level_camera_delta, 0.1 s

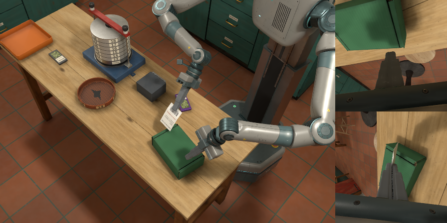R 65 1233 934, -42 72 -55, 57 68 46, 0. L 120 1260 697, -51 86 2, 43 28 -86, 0. Base. Camera 1420, 2 80 59, 100 -2 0

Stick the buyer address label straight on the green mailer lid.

R519496429500504500499 L500500500 B500500500
